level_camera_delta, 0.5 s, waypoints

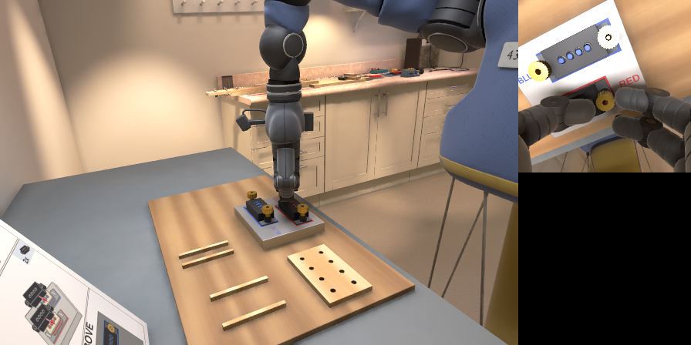R 37 262 567, -1 100 0, 8 0 100, 17, tips 0 -20 159, 15 19 160, -15 19 160. Camera 319, -2 36 93, 100 6 0

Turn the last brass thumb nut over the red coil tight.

R497501507501392500499t500500500i500500500m500499500
